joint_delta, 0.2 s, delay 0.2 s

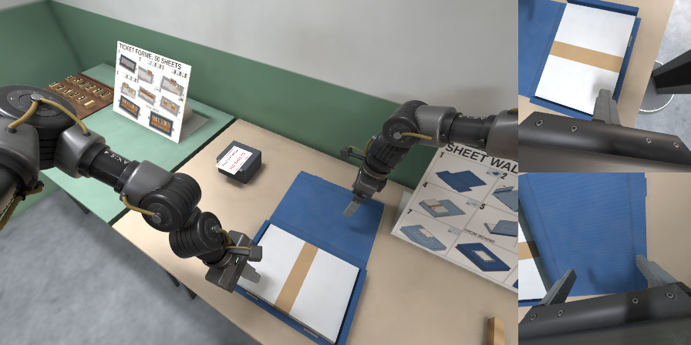R joints 87 34 -113 80 -58 7 -106, 578 -279 895, 1 16 -99, 89 -44 -6, 108. L joints 87 17 -124 124 -29 -21 -117, 344 11 909, -5 -49 -87, -89 42 -19, 0. Torso joints 817. Base. Head 0 48. Camera 129 -1 1511, 67 0 -74, 0 -100 0

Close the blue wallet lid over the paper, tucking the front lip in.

R488451476340513574410500 L493499499496502494499500 B500500500
